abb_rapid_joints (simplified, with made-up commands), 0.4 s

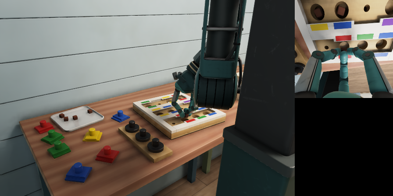R joints 42 -10 116 43 -110 92, 294 -98 55, 1 1 -100, -52 -86 -1, 11, tips 0 -16 152, 14 8 152, 9 -5 135. Torso joints 772. Base. Camera -286 366 411, 82 -43 -37, -46 -89 0
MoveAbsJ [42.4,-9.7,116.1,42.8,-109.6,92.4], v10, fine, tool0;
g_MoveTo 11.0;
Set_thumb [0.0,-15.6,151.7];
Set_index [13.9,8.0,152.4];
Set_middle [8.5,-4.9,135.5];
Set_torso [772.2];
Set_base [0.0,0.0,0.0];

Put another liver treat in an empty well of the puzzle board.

MoveAbsJ [42.1,-9.8,113.5,41.7,-107.4,90.6], v40, fine, tool0;
g_MoveTo 0.0;
Set_thumb [0.0,-10.0,149.2];
Set_index [6.9,4.0,148.8];
Set_middle [8.6,-5.3,135.3];
Set_base [-0.1,0.0,0.0];
